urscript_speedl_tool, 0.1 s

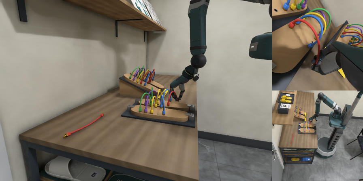R 244 269 898, 17 97 16, -91 10 39, 2, tips 16 38 124, 24 54 126, 6 57 125. Base. Camera 307, 0 25 97, 100 -1 0

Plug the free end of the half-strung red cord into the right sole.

speedl(in_tool([0.013, -0.015, -0.056, -0.17, 0.29, 0.59]), a=5)
rq_move(255)
set_thumb([0.000, 0.000, 0.000])
set_index([0.000, 0.000, 0.000])
set_middle([0.000, 0.000, 0.000])
set_base([0.000, 0.000, 0.00])
